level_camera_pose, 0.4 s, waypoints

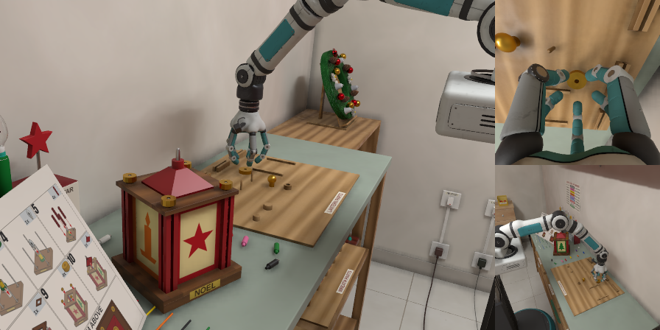R 24 471 1365, 0 100 0, -32 0 95, 53, tips 0 -35 146, 33 -11 147, 20 28 147, -20 28 147, -33 -11 146. Base. Camera 526, 2 34 94, 100 -6 0
R506618591500600500468500595053t500500500i500500500m500500500r500500500l500500500 B500500500

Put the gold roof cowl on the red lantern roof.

R506626591i499501500l501500500
